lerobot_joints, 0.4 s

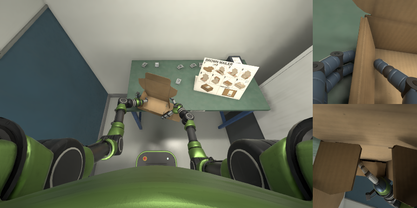R joints 1 -7 77 99 -24 134, 533 -77 39, 38 78 -50, -92 33 -20, 126, tips 0 -97 131, 12 99 131, -12 100 130. L joints 4 10 63 69 -68 21, 629 116 30, 71 -32 -63, -35 -94 8, 28, tips 0 22 145, 12 -22 146, -12 -23 147. Torso joints 746. Base. Head 0 62. Camera 96 -1 913, 47 0 -88, 0 -100 0
{"right_j1.pos": 1.2, "right_j2.pos": -6.8, "right_j3.pos": 76.6, "right_j4.pos": 98.9, "right_j5.pos": -24.1, "right_j6.pos": 134.3, "right_grip.pos": 100, "right_thumb_x.pos": 0.0, "right_thumb_y.pos": -97.3, "right_thumb_z.pos": 130.7, "right_index_x.pos": 11.5, "right_index_y.pos": 99.2, "right_index_z.pos": 130.7, "right_middle_x.pos": -11.5, "right_middle_y.pos": 100.3, "right_middle_z.pos": 130.2, "left_j1.pos": 4.4, "left_j2.pos": 9.6, "left_j3.pos": 62.9, "left_j4.pos": 68.8, "left_j5.pos": -68.0, "left_j6.pos": 21.5, "left_grip.pos": 22, "left_thumb_x.pos": 0.0, "left_thumb_y.pos": 22.2, "left_thumb_z.pos": 144.9, "left_index_x.pos": 11.5, "left_index_y.pos": -22.1, "left_index_z.pos": 146.4, "left_middle_x.pos": -11.5, "left_middle_y.pos": -22.7, "left_middle_z.pos": 146.6, "t1.pos": 745.9, "forward.pos": 0.0, "left.pos": 0.0, "turn_left.pos": 0.0, "pan.pos": 0.0, "tilt.pos": 62.0}

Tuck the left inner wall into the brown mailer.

{"right_j1.pos": 0.2, "right_j2.pos": -7.6, "right_j3.pos": 77.5, "right_j4.pos": 100.5, "right_j5.pos": -21.6, "right_j6.pos": 133.6, "right_grip.pos": 100, "right_thumb_x.pos": 0.0, "right_thumb_y.pos": -98.6, "right_thumb_z.pos": 130.5, "right_index_x.pos": 11.5, "right_index_y.pos": 96.3, "right_index_z.pos": 132.2, "right_middle_x.pos": -11.5, "right_middle_y.pos": 97.8, "right_middle_z.pos": 131.8, "left_j1.pos": 4.7, "left_j2.pos": 9.6, "left_j3.pos": 61.6, "left_j4.pos": 70.4, "left_j5.pos": -68.0, "left_j6.pos": 19.0, "left_grip.pos": 21, "left_thumb_x.pos": 0.0, "left_thumb_y.pos": 21.8, "left_thumb_z.pos": 144.8, "left_index_x.pos": 11.5, "left_index_y.pos": -21.5, "left_index_z.pos": 146.3, "left_middle_x.pos": -11.5, "left_middle_y.pos": -21.1, "left_middle_z.pos": 146.3, "t1.pos": 745.5, "forward.pos": 0.0, "left.pos": 0.0, "turn_left.pos": 0.0, "pan.pos": 0.0, "tilt.pos": 62.0}
